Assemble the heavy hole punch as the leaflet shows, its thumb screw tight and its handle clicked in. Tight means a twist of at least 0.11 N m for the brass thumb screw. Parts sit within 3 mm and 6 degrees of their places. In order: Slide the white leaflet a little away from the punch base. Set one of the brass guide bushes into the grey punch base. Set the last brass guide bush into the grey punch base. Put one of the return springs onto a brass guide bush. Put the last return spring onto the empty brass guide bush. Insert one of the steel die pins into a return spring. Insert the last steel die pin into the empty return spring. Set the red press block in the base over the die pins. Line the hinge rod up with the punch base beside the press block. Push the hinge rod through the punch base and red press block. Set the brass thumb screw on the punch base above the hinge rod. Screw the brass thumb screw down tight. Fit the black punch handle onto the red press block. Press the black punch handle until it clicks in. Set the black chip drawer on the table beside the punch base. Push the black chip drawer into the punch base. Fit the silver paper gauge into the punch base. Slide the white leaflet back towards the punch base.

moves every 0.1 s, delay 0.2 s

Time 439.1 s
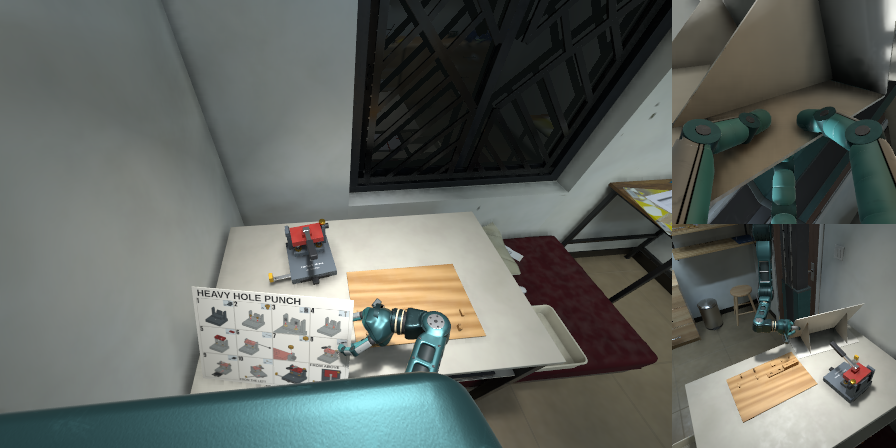C547 R502685314422556471553533422016t500478654i519511653m496502647e526646260 E585547

R491501526500492499500
R494500514
hold
R500501499501500500500
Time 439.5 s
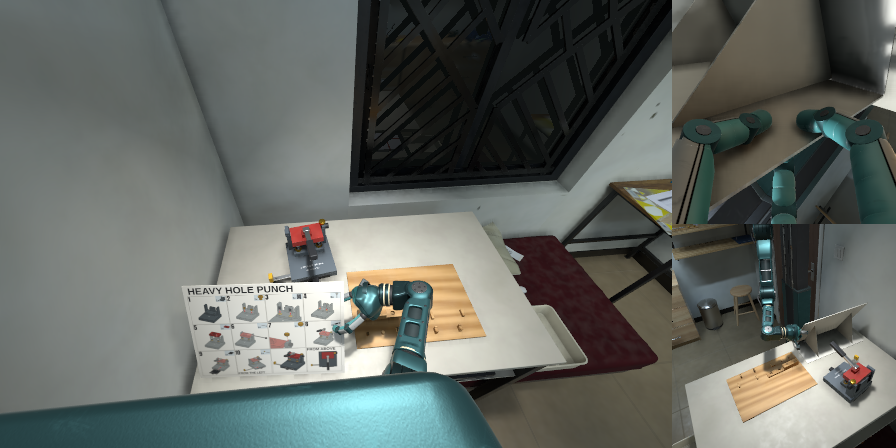C547 R499685324426556462562532428015t500479653i519511652m496502647e529638275 E585547

R500501499
hold
Rt500500499i500500501m505497498
R500500500t500499500i500500501m501499499
Ri501500500m499500500
R500500501t500499500i501501499
Rt500498500i502501499m499501499
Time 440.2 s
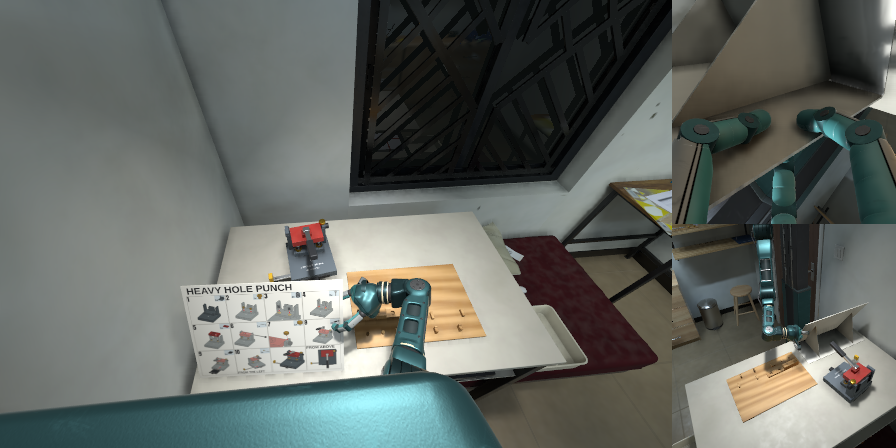C547 R499685325426556463561533428017t500477653i519511653m495503647e529638275 E585547

Rt500497500i503502500m499501500
Rt500494500i506503500m491505501
R501499500t500490500i510506501m479512504
R503498501m479512504
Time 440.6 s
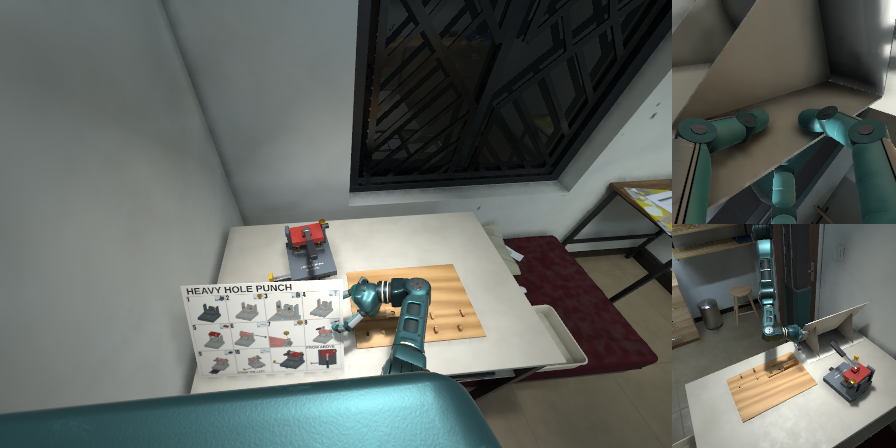C547 R499685325426556463562533429022t500475653i521512652m493504647e529637276 E585547

R511492505i505503500
R519486509m493504502
R525482513
R527483513
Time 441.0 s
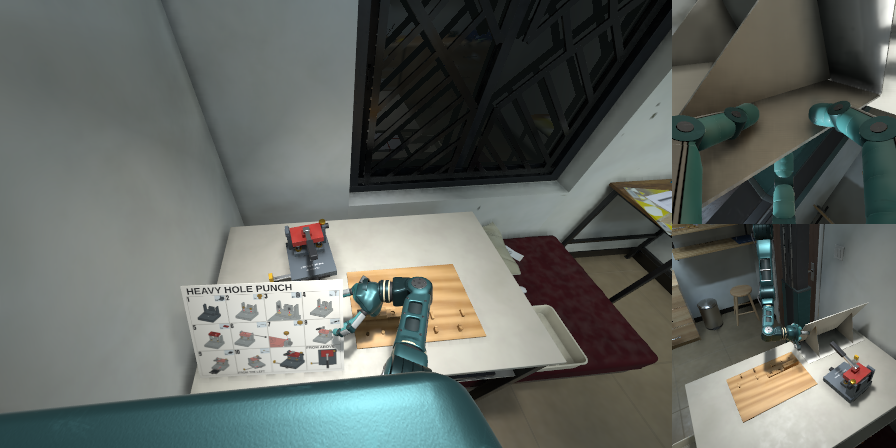C547 R502683326426556463561533428050t500466653i530517652m473516651e532635278 E585547

R528486512500501499500
R529489509
R530489507501502500500
R532488503501503500500
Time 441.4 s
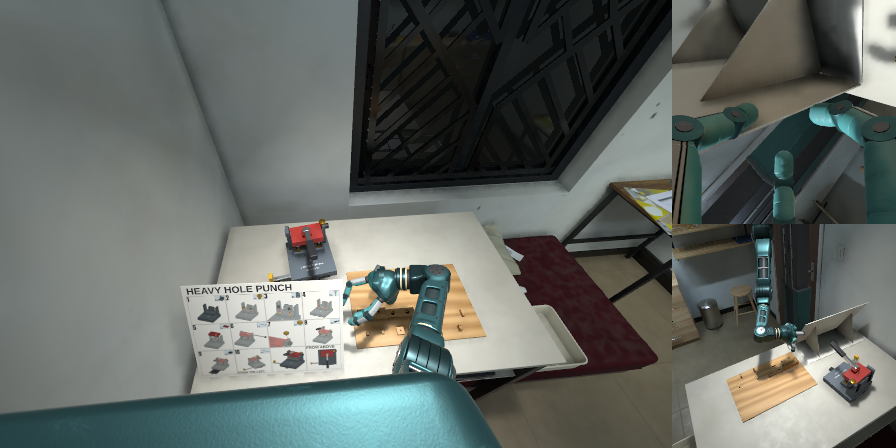C547 R513677331426557463561533428052t500465653i530517652m471517653e540627285 E585547

R536488494501506499500
R538488487502508498500
R532487484502507498500
R523486488501505499500
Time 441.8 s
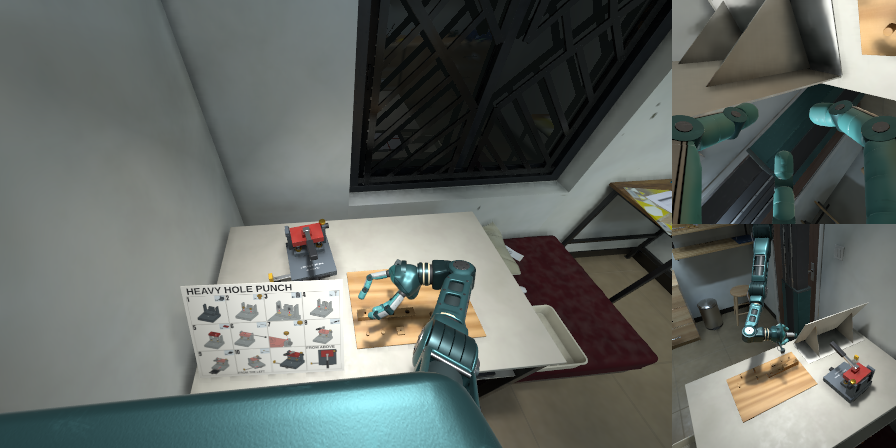C547 R528672331424558469556533424052t500465653i530517652m471517653e547626281 E585547

R512491494
hold
hold
hold
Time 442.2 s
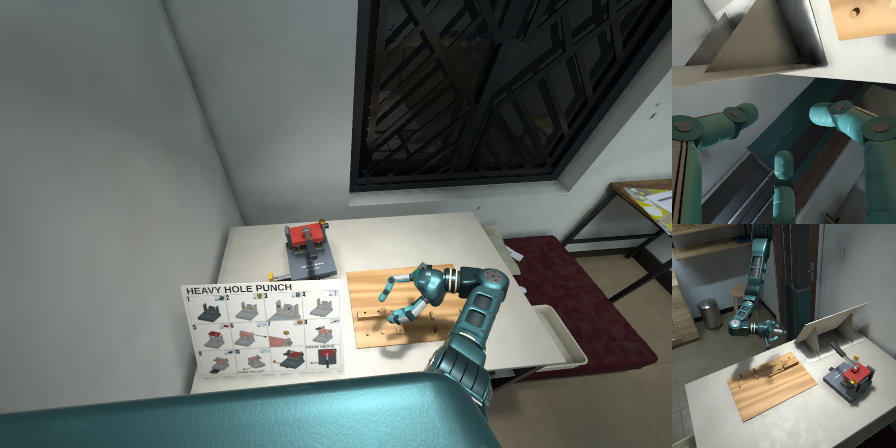C547 R536667327423559475552534422052t500465653i530517652m471517653e549628277 E585547

hold
hold
hold
hold
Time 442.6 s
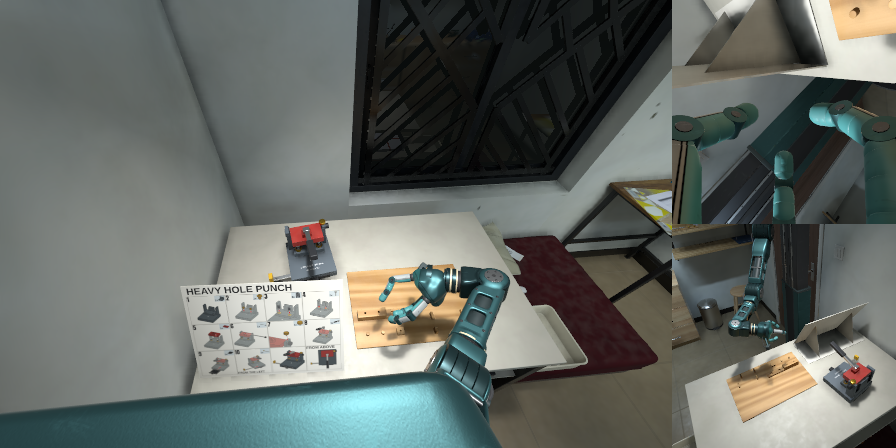C547 R536667327423559475552534422052t500465653i530517652m471517653e549628277 E585547

hold
hold
hold
hold
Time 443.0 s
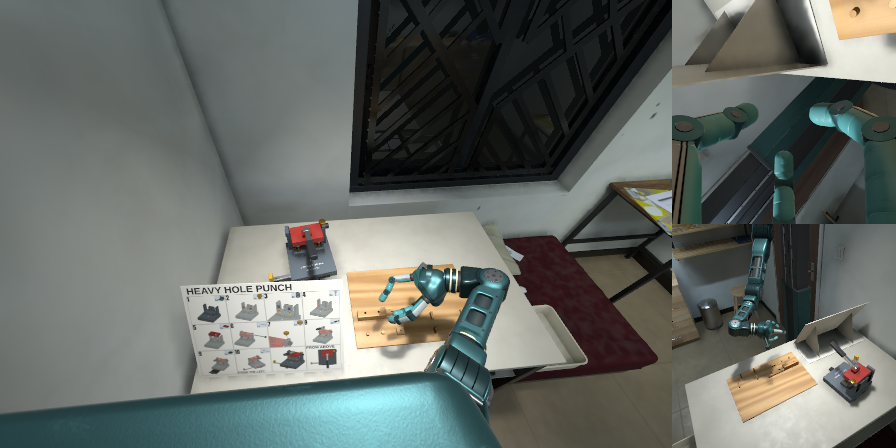C547 R536667327423559475552534422052t500465653i530517652m471517653e549628277 E585547

hold
hold
hold
hold
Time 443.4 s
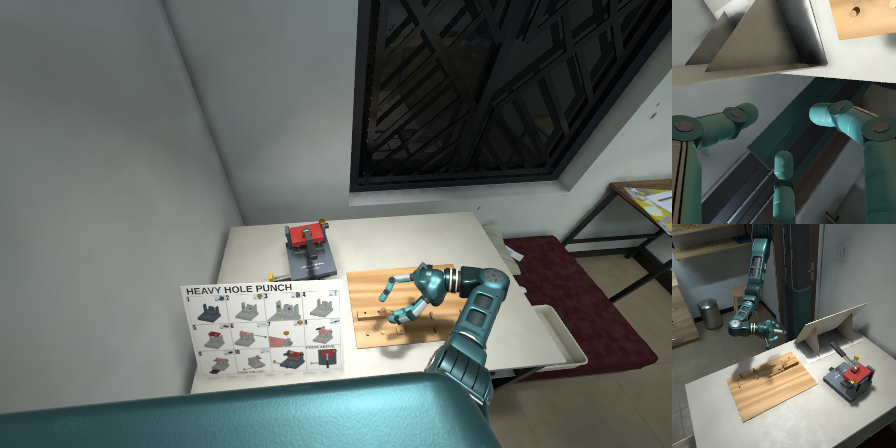C547 R536667327423559475552534422052t500465653i530517652m471517653e549628277 E585547

hold
hold
hold
hold
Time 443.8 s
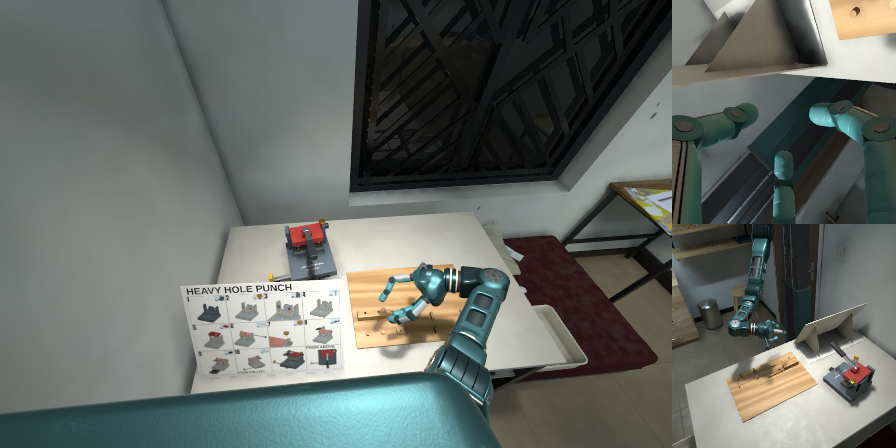C547 R536667327423559475552534422052t500465653i530517652m471517653e549628277 E585547

done
